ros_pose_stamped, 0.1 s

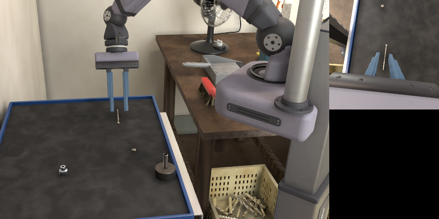R 446 189 30, -31 33 -89, 74 67 -1, 30. Camera -334 1076 634, 51 -73 -46, -81 -58 3
pose: {position: {x: 0.4461, y: 0.1891, z: 0.0297}, orientation: {x: -0.393, y: -0.889, z: -0.089, w: 0.215}}
gripper: {position: 0.0302}

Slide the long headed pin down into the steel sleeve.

pose: {position: {x: 0.4503, y: 0.1897, z: 0.0257}, orientation: {x: -0.393, y: -0.889, z: -0.090, w: 0.215}}
